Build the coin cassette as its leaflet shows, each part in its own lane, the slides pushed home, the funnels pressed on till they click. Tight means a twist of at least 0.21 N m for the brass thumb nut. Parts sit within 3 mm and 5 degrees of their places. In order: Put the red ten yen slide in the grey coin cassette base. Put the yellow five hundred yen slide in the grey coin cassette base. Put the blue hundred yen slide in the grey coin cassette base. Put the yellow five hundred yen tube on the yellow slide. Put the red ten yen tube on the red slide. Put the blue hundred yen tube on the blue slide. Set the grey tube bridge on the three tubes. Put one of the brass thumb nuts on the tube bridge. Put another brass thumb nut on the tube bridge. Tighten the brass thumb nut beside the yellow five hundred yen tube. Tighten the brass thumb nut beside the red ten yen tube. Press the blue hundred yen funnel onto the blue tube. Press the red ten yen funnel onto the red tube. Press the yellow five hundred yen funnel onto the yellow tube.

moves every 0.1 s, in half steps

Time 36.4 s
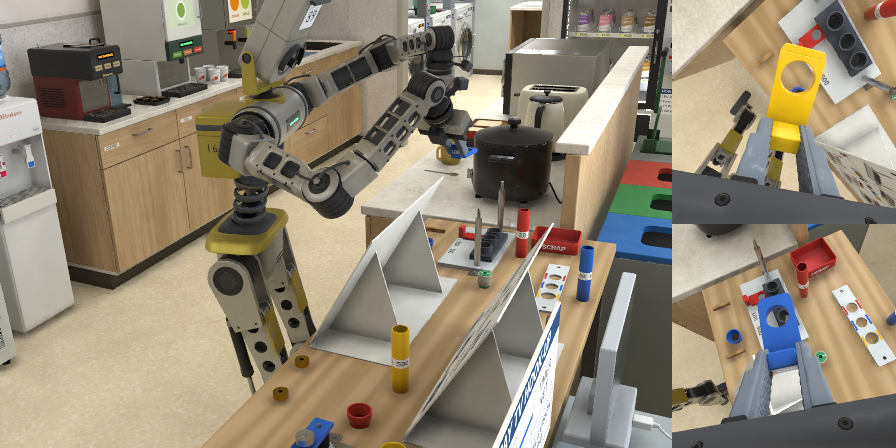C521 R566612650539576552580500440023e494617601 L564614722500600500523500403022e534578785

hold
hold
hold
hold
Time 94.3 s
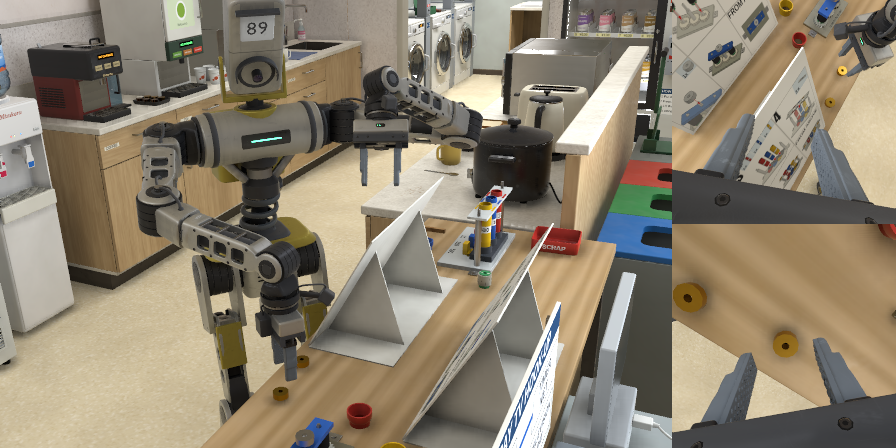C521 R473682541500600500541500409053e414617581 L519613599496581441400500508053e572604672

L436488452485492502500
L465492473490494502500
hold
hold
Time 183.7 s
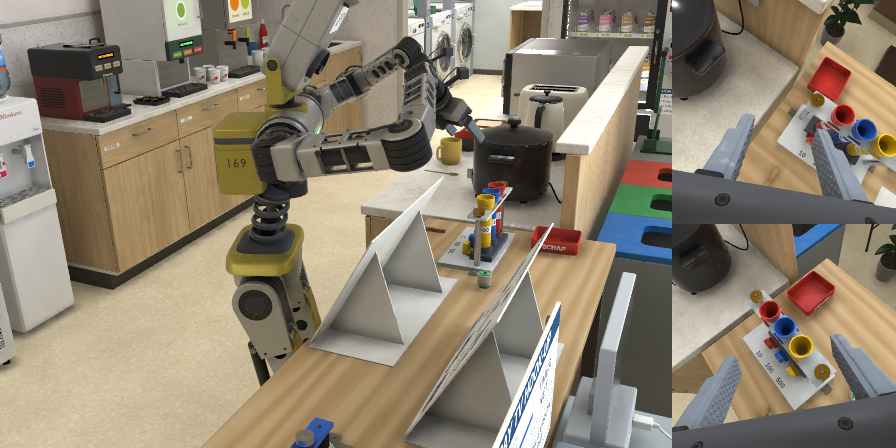C521 R577612681556572541559500420083e533590590 L580612744564577498497500400053e510602799

R501500501
hold
hold
hold
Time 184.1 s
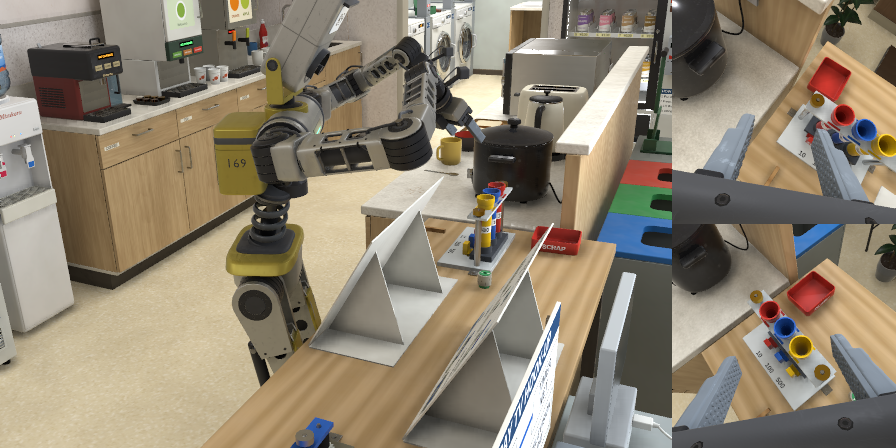C521 R577612682556572541559500419083e533590591 L580612744564577498497500400053e510602799

hold
hold
hold
hold
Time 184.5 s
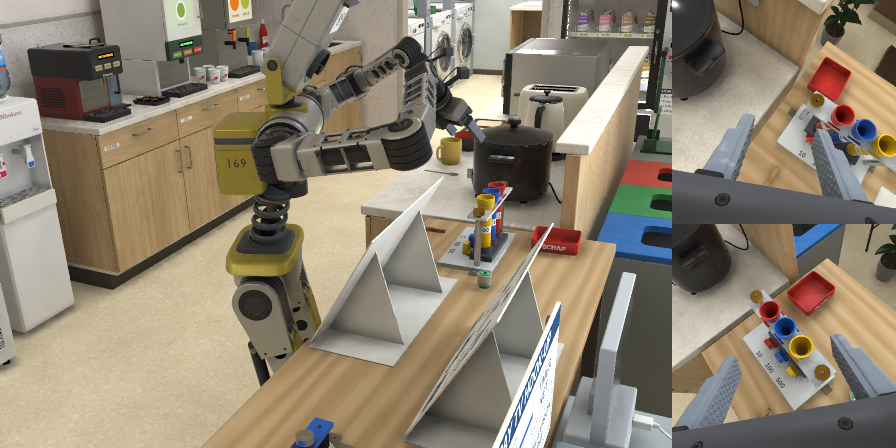C521 R577612682556572541559500420083e533590591 L580612744564577498497500400053e510602799

hold
hold
hold
hold
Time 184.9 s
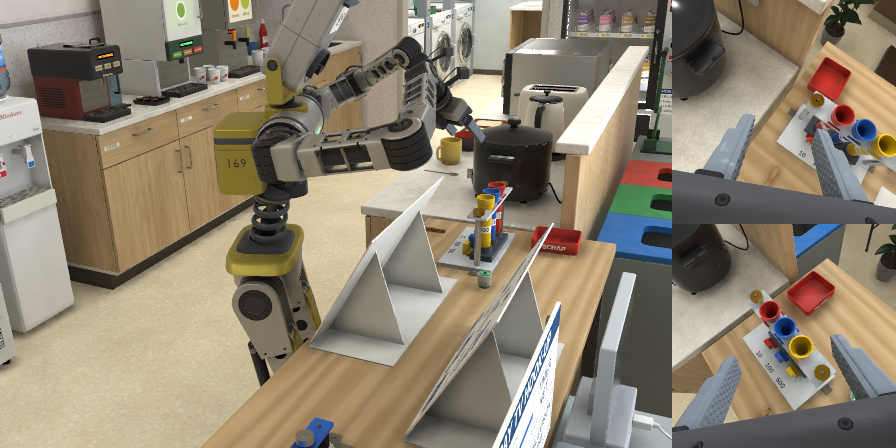C521 R577612682556572541559500420083e533590591 L580612744564577498497500400053e510602799

done
